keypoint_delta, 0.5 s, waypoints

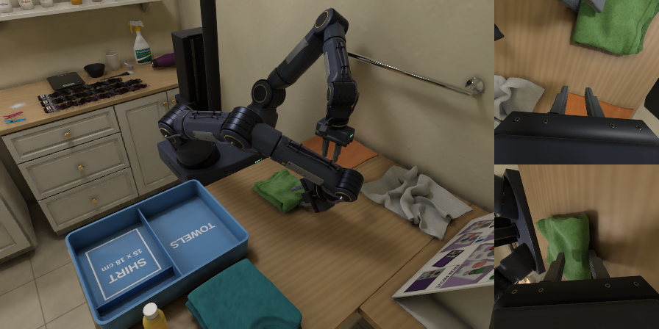R 165 701 748, -42 71 57, 42 71 -56, 43. L 274 620 854, 0 100 0, -73 0 69, 30. Base. Camera 733, 0 61 79, 100 0 0

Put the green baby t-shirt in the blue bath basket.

R503505497509515488492487510 L500500500500500500500500500 B500500500
